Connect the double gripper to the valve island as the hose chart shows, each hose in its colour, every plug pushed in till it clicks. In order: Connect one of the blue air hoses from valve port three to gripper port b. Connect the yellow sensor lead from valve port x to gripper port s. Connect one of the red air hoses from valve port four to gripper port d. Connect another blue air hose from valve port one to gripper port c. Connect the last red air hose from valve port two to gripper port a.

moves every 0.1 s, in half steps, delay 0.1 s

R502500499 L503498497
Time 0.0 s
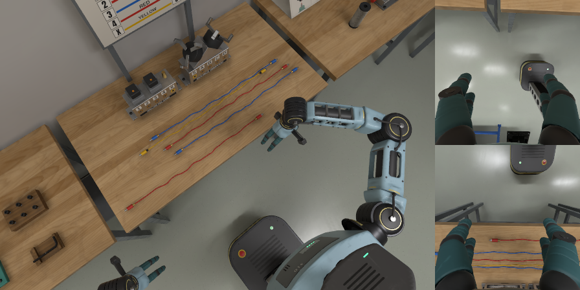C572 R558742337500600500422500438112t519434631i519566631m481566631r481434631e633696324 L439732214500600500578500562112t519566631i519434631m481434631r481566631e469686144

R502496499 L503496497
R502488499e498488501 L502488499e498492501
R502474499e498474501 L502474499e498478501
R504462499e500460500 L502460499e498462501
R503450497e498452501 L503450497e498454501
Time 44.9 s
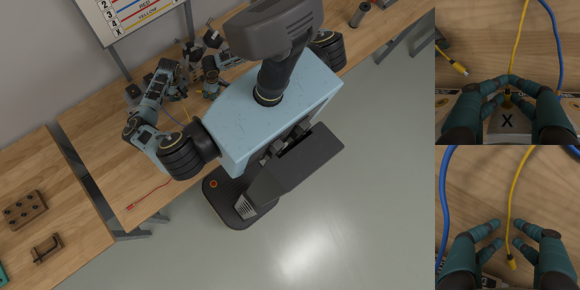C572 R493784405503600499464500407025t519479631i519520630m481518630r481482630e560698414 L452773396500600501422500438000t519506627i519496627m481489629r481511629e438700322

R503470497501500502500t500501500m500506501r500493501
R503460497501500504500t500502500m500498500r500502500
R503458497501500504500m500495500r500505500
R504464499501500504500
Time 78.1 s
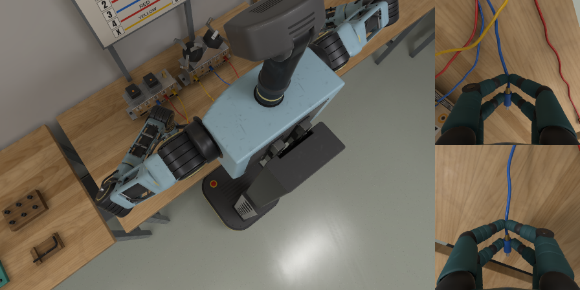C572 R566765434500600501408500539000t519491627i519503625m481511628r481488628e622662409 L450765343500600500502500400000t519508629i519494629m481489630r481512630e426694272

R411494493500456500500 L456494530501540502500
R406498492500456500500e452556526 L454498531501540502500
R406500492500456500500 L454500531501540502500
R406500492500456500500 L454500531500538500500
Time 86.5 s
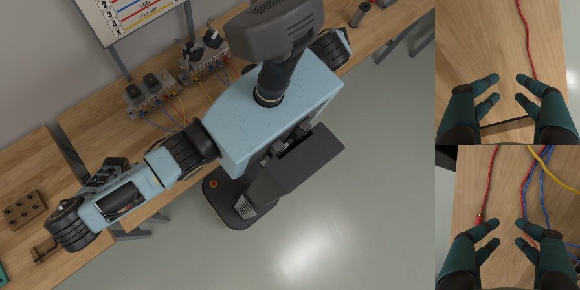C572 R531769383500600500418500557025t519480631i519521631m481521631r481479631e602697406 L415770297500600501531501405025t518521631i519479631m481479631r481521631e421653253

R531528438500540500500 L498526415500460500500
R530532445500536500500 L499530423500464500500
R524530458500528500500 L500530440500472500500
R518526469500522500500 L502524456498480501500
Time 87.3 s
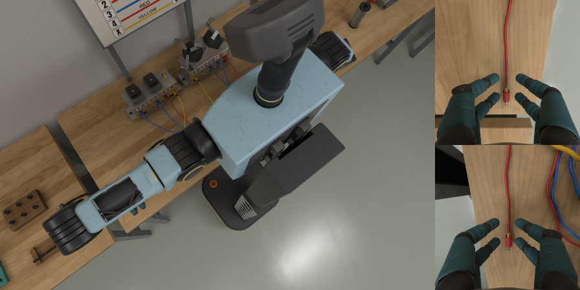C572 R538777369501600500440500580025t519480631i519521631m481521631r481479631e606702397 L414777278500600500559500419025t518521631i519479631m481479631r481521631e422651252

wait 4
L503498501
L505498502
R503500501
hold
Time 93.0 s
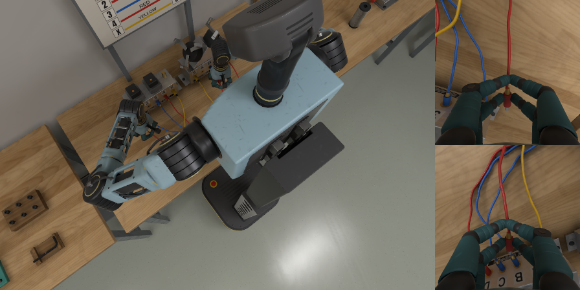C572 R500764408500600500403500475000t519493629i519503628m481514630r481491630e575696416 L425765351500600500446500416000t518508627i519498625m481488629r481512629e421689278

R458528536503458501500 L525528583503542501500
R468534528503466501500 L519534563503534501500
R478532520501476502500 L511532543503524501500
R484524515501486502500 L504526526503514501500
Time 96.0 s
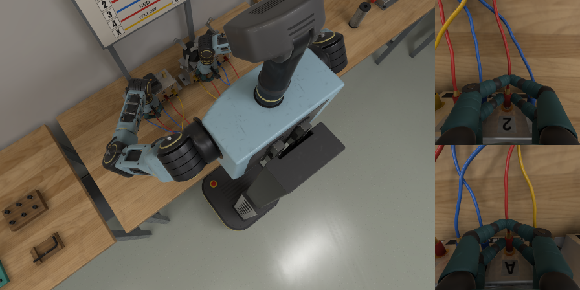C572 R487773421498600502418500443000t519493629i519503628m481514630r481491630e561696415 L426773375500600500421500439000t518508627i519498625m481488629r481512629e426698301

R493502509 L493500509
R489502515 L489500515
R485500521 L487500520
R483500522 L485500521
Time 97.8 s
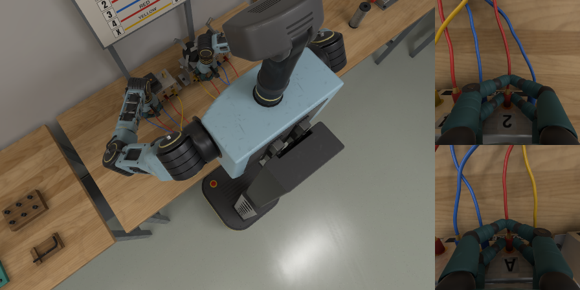C572 R486773422498600503418500443000t519493629i519503628m481514630r481491630e560696415 L426773376499600501421500439000t518508627i519498625m481488629r481512629e426698302

Rt500487502i500517503m500506501r500489501 Lt500513504i500482506m500491502r500509502
Rt500486503i500520504m500507501r500488501 Lt501515504i500479506m500490502r500510502
R502498499t500490502i500520504m500507501r500488501 L501498497t500509502i500480505m500491502r500510502
R506490498t500497501i500509502m500504501r500495501 L504490494t500503501i500492502m500496501r500505501
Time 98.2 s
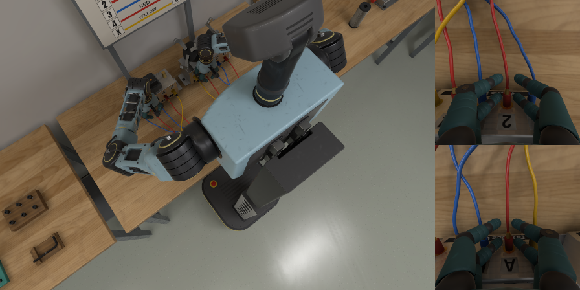C572 R485773422498600503418500443021t519480631i519517630m481519631r481482631e560696415 L425773376499600501421500439022t519520631i519482631m481481631r481519630e426698302

R510480494499500498500t500495500i500507500m500506500r500494500 L506478489t500506500i500493500m500494500r500507500
R519460488497500499500t500483500i500515500m500517500r500484500e515484516 L513460484t500517500i500485499m500483500r500517500
R527442483497500497500t500480500i500518500m500520500r500480500 L519442477497500499500t500520500i500482499m500480500r500519500
R539426478497500497500t500484500r500484500 L533426476
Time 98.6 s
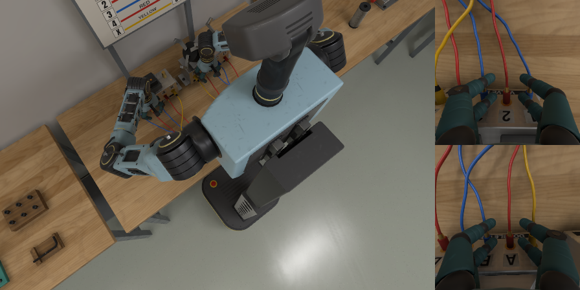C572 R487768421499600502418500443044t519470631i519530632m481529631r481471631e562695416 L427768374499600501421500439045t518531631i519469631m481470631r481530631e425697300

R550414474497500497500 L545414473
R557406471 L558406472
R561404469 L564402472
R563406468 L565402474r500501500
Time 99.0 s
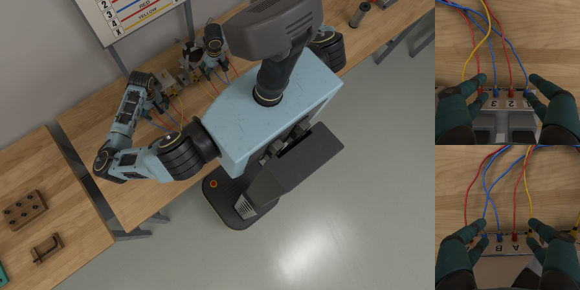C572 R496753416499600501418500443067t519458631i519541632m481541631r481459631e571690420 L435753370499600500421500439067t518542631i519459631m481458631r481541631e422693295

R559410470 L563408475
R550424474 L555422480
R539440478 L542440485
R525464486 L526462490
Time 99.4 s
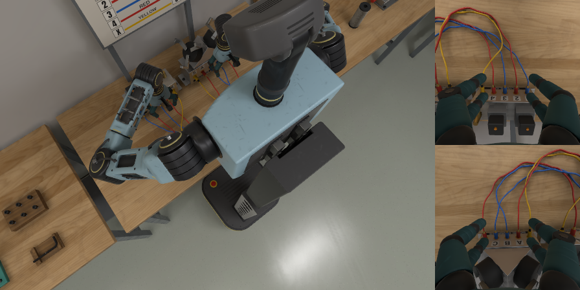C572 R505738412499600501418500443067t519458631i519542632m481542631r481458631e581685423 L445738366499600500421500439067t518542631i519458631m481458631r481542631e420691294

R512480493 L513480495
L506492498
hold
hold
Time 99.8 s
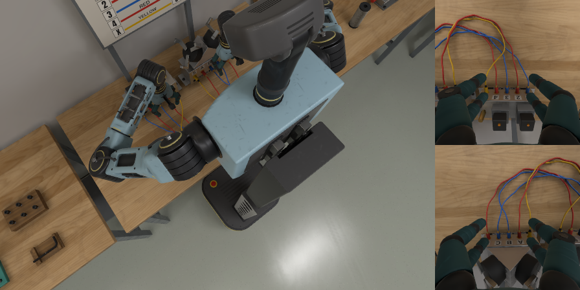C572 R508734410500600500418500443067t519458631i519542632m481542631r481458631e583683423 L448734365500600500421500439067t518542631i519458631m481458631r481542631e420691295

hold
hold
hold
hold
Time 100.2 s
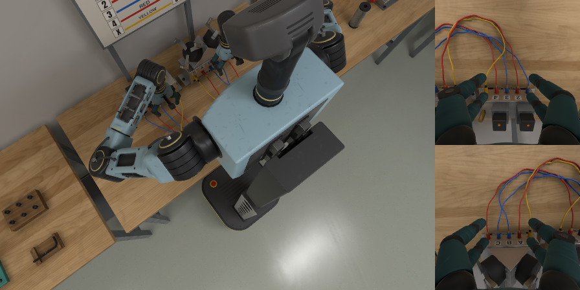C572 R508734410500600500418500443067t519458631i519542632m481542631r481458631e583683423 L448734365500600500421500439067t518542631i519458631m481458631r481542631e420691295

hold
hold
hold
hold
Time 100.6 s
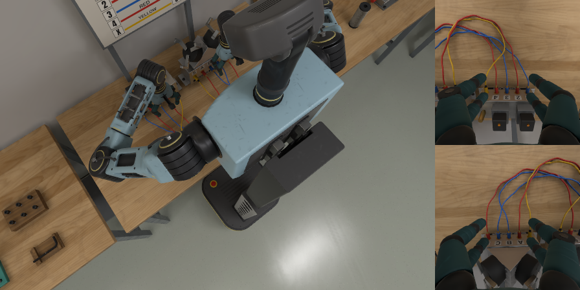C572 R508734410500600500418500443067t519458631i519542632m481542631r481458631e583683423 L448734365500600500421500439067t518542631i519458631m481458631r481542631e420691295

done
